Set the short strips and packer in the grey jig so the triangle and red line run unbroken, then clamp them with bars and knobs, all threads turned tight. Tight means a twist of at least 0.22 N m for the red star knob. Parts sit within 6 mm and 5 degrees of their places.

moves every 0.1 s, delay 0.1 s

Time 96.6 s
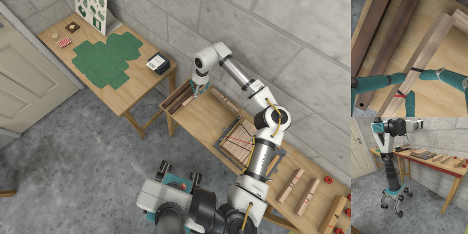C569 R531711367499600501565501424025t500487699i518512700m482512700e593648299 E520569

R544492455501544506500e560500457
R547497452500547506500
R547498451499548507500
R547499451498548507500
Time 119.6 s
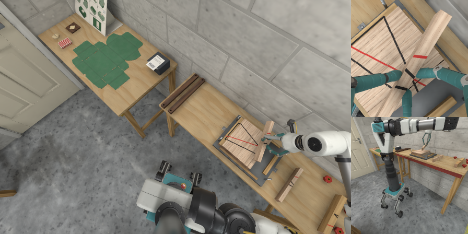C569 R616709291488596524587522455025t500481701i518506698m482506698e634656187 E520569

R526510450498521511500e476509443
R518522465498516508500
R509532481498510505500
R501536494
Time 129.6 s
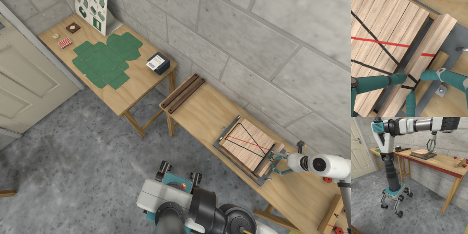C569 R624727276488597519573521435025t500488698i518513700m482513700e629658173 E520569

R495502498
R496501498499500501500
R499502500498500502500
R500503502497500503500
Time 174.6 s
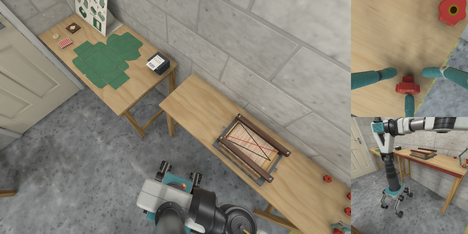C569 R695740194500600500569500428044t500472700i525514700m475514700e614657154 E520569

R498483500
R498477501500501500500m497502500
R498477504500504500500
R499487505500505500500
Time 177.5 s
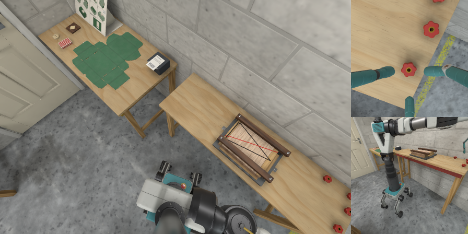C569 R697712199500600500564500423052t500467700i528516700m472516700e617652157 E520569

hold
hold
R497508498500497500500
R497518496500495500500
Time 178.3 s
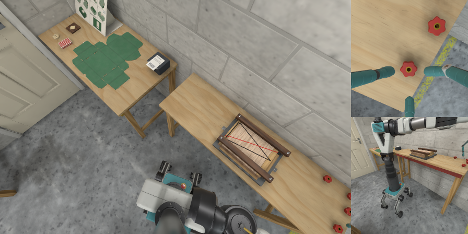C569 R696721197500600500570500429052t500467700i528516700m472516700e615653155 E520569

R497530497
R498524499
R498514500
R498506500
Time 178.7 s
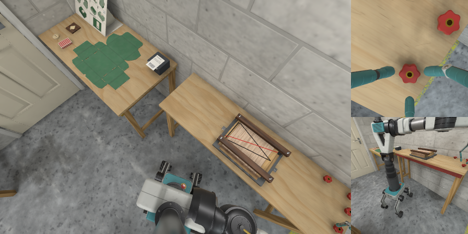C569 R695733196500600499574500433052t500467700i528516700m472516700e615656154 E520569

hold
R499499500
hold
R499499500
R499504500
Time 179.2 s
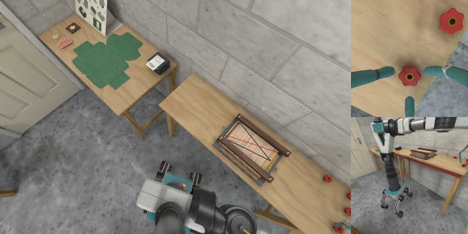C569 R695735196500600500574500432052t500467700i528516700m472516700e615656154 E520569

R498509500
R498512500
R498512500
R499508501
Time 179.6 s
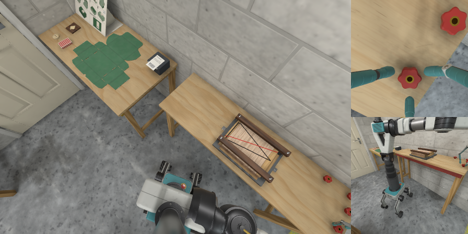C569 R695737196500600500574500432052t500467700i528516700m472516700e615656155 E520569

hold
hold
hold
Rt500503500i497498500m503498500
Rt500506500i495497500m505497500
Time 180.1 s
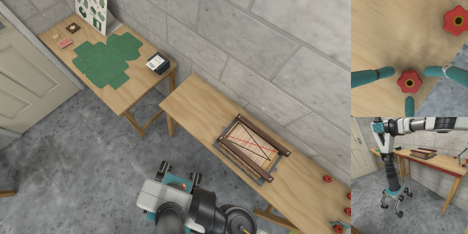C569 R695740196500600500574500432052t500468700i528516700m472516700e615657155 E520569

hold
Rt500506500i495497500m505497500
Rt500506500i495497500m505497500
Rt500506500i495497500m505497500
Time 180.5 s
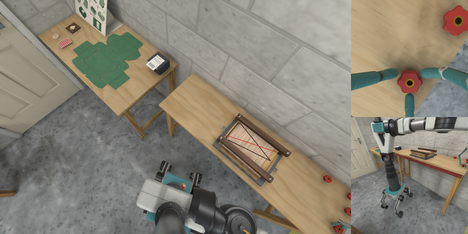C569 R695740196500600500574500432039t500474700i522513700m477513700e615657155 E520569

Rt500501500i499499500m501499500
Rt500517494i479488492m521488492
Rt500533486i459476479m540476479
Rt500544479i446469467m554469467
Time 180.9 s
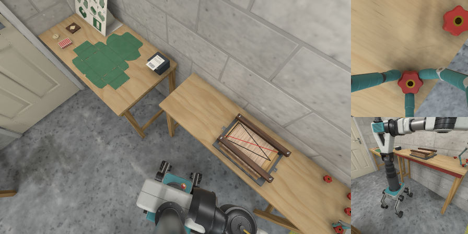C569 R695740196500600500574500432031t500480698i519511699m481512699e615657155 E520569

hold
Rt500539482m553466467
Rt500535485i448473470m548466470
Rt500527490i456479478m539470478
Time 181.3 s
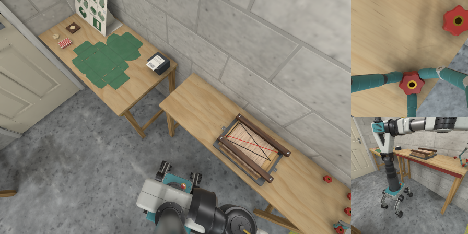C569 R695740196500600500574500432029t500482697i520510699m482514699e615657155 E520569

Rt500526491i458481480m537472480
hold
R498496500
R498485500
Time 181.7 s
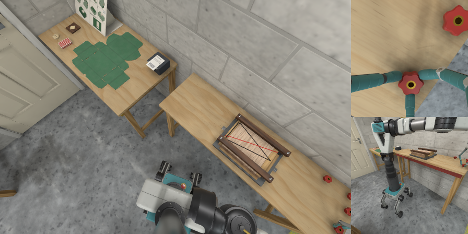C569 R695740196500600500574500432030t500481698i519511699m480512699e615657155 E520569

R499471499e500499501
R498457499e503496503
R498448500e502494503
R497444502500499500500i460481481m540475479
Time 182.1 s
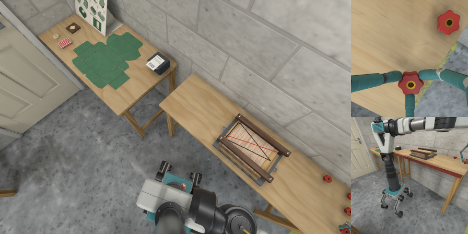C569 R695730196500600500574500432030t500481698i518511699m480512699e614656154 E520569

R495445506500497500500
R488455520500489500500
R479468537500479500500
R472482551500472500500e509502510
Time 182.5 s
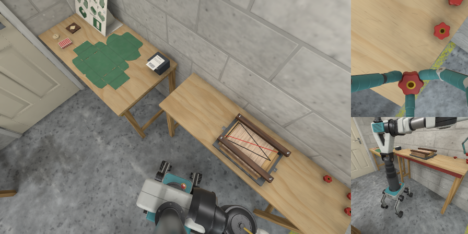C569 R693712200500600500579500438030t500481698i518511699m480512699e615652155 E520569

R469491557501468499500
R467497559501467499500i459481480
R466499559501466499500
R466499560501466500500
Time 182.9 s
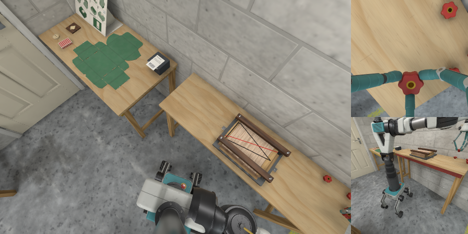C569 R683710220501600501596499473030t500481698i518512699m480512699e617652157 E520569

R467499560501466500500e516505521
R466499560501466500500e518506525
R466498560501466499500e519506528
R466498559500467499500
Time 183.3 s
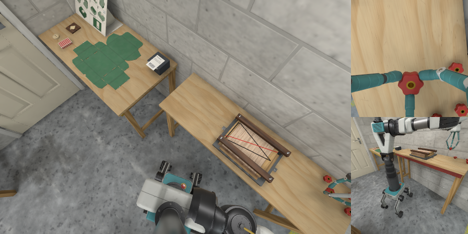C569 R671710241502600502599498514030t500481698i518512699m480512699e622653164 E520569

R466498559500467499500
R466499559500466499500t500526491i459482481m542475479
R467499559501466499500
R467498558501467499500
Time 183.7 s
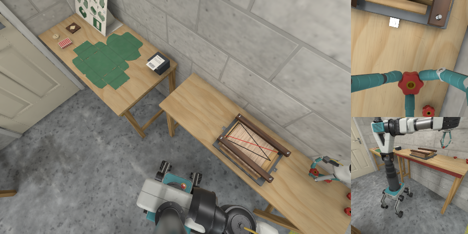C569 R659710265502600503582497557030t500481698i518512699m480512699e631654179 E520569

R469498555501469499500
R473498545501474499500
R480499533501481499500t500527491i458481480m543475478
R488499518501489499500t500528490i457480479m544475476
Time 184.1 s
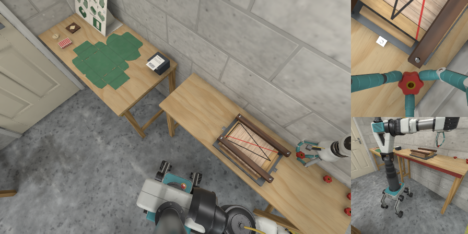C569 R650710281502600504559495581030t500481698i518512699m480512699e636656192 E520569

Ri456480478m545474475
Rt500529489
R499498499500500500500
Rm546474475
hold
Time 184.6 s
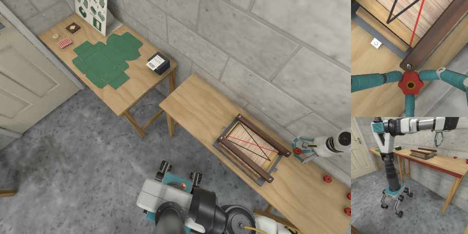C569 R649710284503600504555495583030t500481698i518512699m480512699e636656194 E520569

R498500500
R495508500498501501500
R492516501496502502500
R493519502496502502500
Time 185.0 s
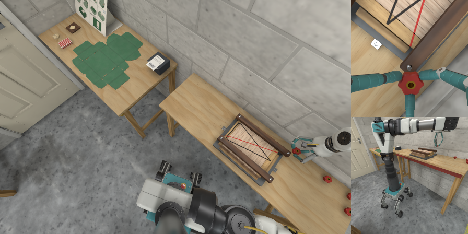C569 R648711284502600503556496583030t500481698i518512699m480512699e637656194 E520569

R495517501
R497512500
R498508499
R498504499t500528490i455480478
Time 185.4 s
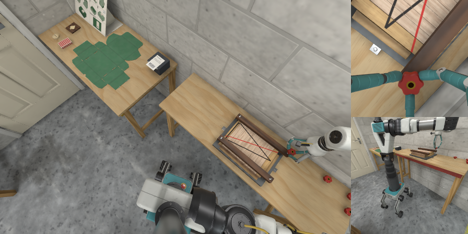C569 R647718284501600500557500582030t500481698i518512699m480512699e637657196 E520569

hold
hold
hold
R499500500
R499502500500504500500m547474474
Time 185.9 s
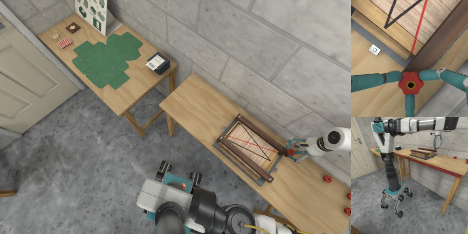C569 R646719284501600500557499582030t500481698i518512699m480512699e637657196 E520569

R499502500500525501500
R498500501500548500500
R499500501500565500500t500532488i450478474m551472470
R499500502500571500500t500536485i446476469m555469465
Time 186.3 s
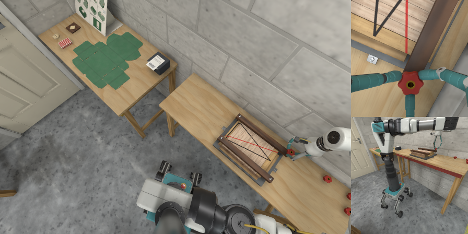C569 R647719284500600500582500558030t500481698i518511699m481512699e637657196 E520569

R499500502500573501500t500537485i445475468m556468464
R500500501500573501500m555469466
R500500501500573500500
R500500501500573500500
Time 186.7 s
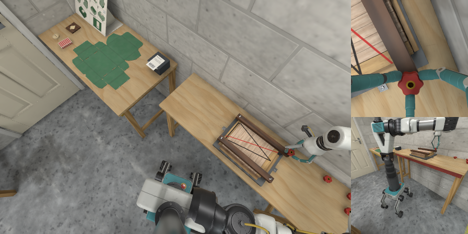C569 R647719285500600500597500474029t500481698i518511698m481512699e637657197 E520569

R500500500501573500500
R501500500501573500500
R501500499501573500500
R501500499500573500500
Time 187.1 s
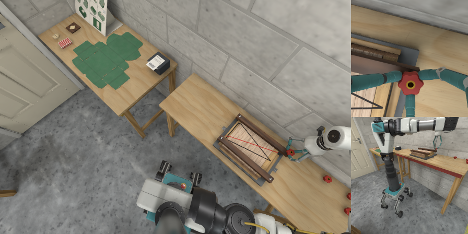C569 R647719285500600500542500409029t500481698i518511699m481513699e638658197 E520569

R500500499500574500500
R500500498500574500500
R500500498500573500500
R500500498500573500500i444477468
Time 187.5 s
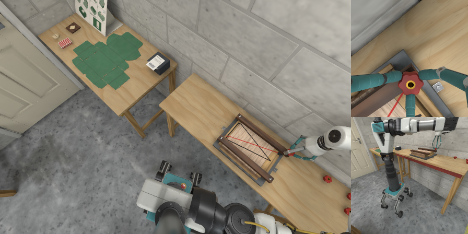C569 R648719285500600500446500416029t500481698i518511699m481513699e637658197 E520569

R499500498500573500500
R499500498500573499500
R498500498500573499500
R498500498500573499500
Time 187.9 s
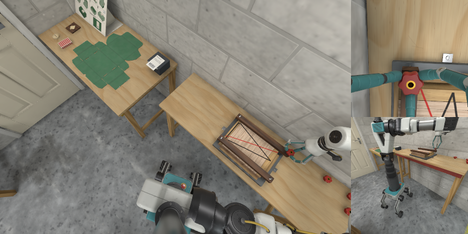C569 R648719284500600500401500488029t500481698i518511699m481513699e637658196 E520569

R497500498500574500500
R497500498500573500500
R497500499500573500500
R497500499500569500500
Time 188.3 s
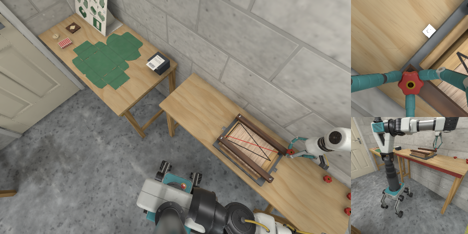C569 R648719284500600500421500561029t500481698i518511699m481513699e637658196 E520569

R497500500500549500500t500536486i444477468m554468465
hold
hold
R499500500499502500500
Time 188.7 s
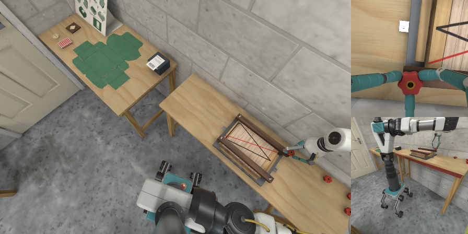C569 R647720284500600501463499593029t500481698i518511698m480512699e637658196 E520569

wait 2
Rt500527490i457480479m543475477
R498500500500499500500t500509497i484494495m516491495
R498500500500497500500t500499500i500501500m500500501
R498500500500495500500t500499500i501501500m499501500
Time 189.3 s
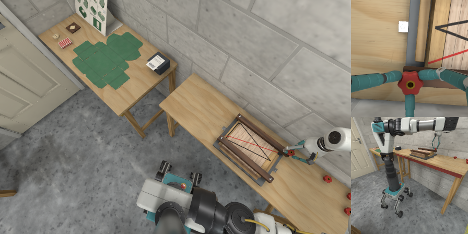C569 R647719284500600500464500593030t500480698i518511699m480512699e637658196 E520569

R499500500500489499500t500499500i501501500m499501500
R499499500500480499500t500499500i501501500m499501500
R499498500500463500500t500496500i504502500m497502500
R498498500500447500500t500494501i505502500m497502500
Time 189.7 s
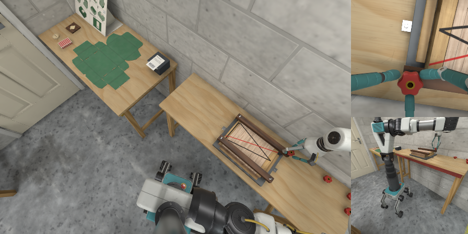C569 R647720284500600500453500588036t500477698i520513699m478513699e637658196 E520569

R498498500500436500500m498501500
R498498500500431500500
R499497500500430500500
R499497500500430500500
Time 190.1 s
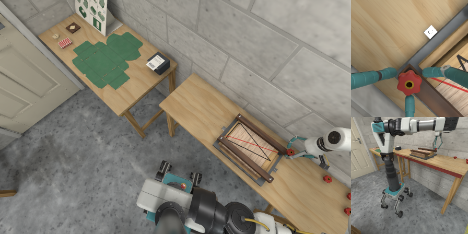C569 R647720284500600500404500526045t500471699i525515699m475515699e637658196 E520569

R499497500500430499500
R498498500500430499500
R498498501500430499500
R498498501500430500500
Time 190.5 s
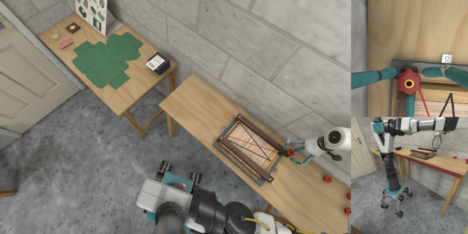C569 R647719284500600500417500445045t500471699i525515699m475515699e637658196 E520569

R499498500500430500500
R499498499500430500500
R499498499500431500500
R499498499500431500500
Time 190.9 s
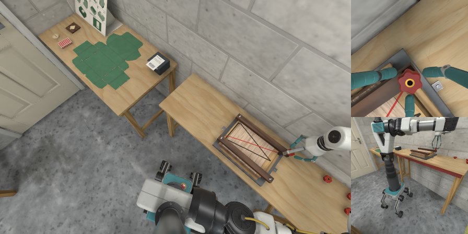C569 R647719284500600500487500401045t500471699i525515699m475515699e637658196 E520569

R499499500500430500500
R499499499500430500500
R498499499500430500500
R498498499500430500500
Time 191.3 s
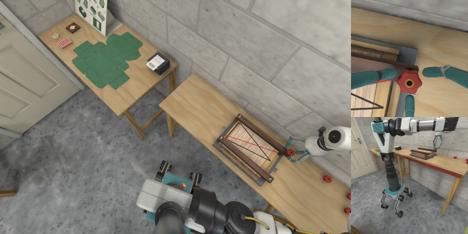C569 R647719284500600500557500418045t500471699i525515699m475515699e637658197 E520569

R498498500500430500500
R499498500500430500500
R499499500500430500500
R499499499500430500500
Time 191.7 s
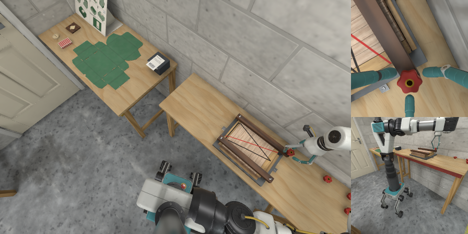C569 R647719284500600500600500499045t500471699i525515699m475515699e637659197 E520569

R499499499500430500500
R498498499500434500500
R498498500500454500500
hold
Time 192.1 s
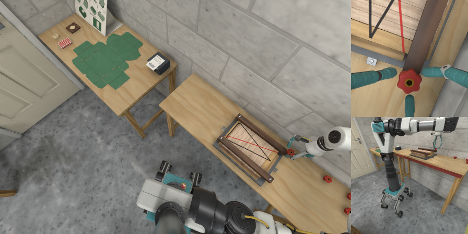C569 R647719284500600500569500573045t500471699i525515699m475515699e637659196 E520569

R499499500500493500500
hold
hold
Rt500502500i499499500m502498500
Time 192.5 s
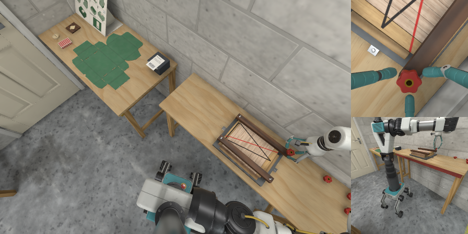C569 R647719284500600500560500580045t500471699i525515699m475515699e637659197 E520569

Rt500505500i497498500m504497500
hold
R498498499500501500500t500505500i497498500m504498500
R498498499500502500500t500505500i497498500m504498500
R499498499500503500500t500499500i497498500m504498500
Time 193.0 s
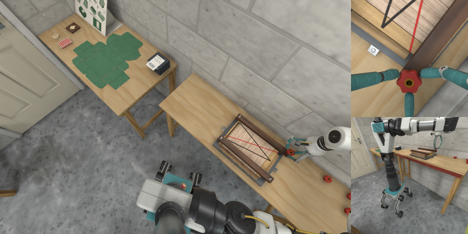C569 R647719284500600500560500580036t500477700i522513699m479512700e637659197 E520569

R499499500500507500500t500501499i500499500m501499499
R499499500500514500500t500518494i480489493m521487492
R498499500500533499500t500534487i460478481m540476480
R498498500500552499500t500544480i448471470m552468468
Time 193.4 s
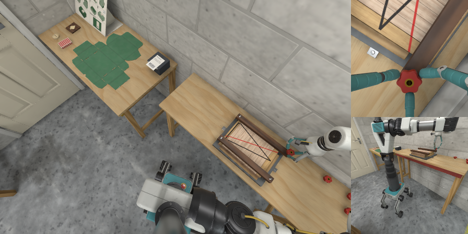C569 R647719284500600500569500572031t500478699i520511699m482512699e637659197 E520569

R498498500500565500500
R498498500501569500500
R499498500501570500500m549466468
R499498500500571500500
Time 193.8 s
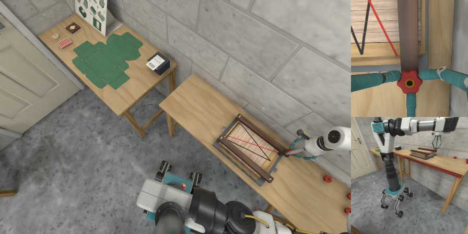C569 R647719284500600500600500505029t500479698i519511698m483513699e637659196 E520569

R499498500500571500500
R499498500500571500500
R499498500500571500500
R499498500500571500500
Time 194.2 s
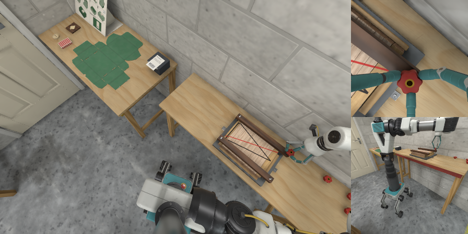C569 R647719284500600500576500435029t500479698i519512698m483513699e637659197 E520569

R499498500500571500500
R499498499500571499500
R499498499500571499500m549465468
R499498499500571500500
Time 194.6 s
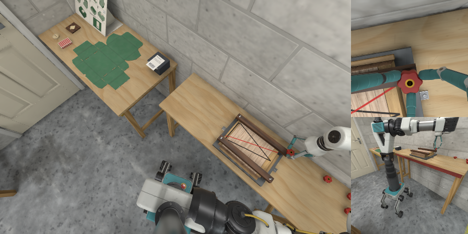C569 R647719284500600500500500400029t500480698i519512698m483513699e637659197 E520569

R499498499501571500500
R499498499500571500500
R499498499500571500500
R499498500500571500500
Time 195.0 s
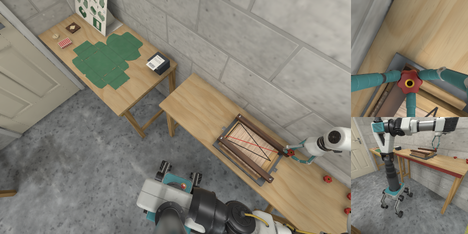C569 R647719284500600500424500435029t500479698i519512698m483512699e637659196 E520569

R498498499500571499500i450470470m548464468
R498498499500571499500
R498498500500571500500
R499498500500571500500
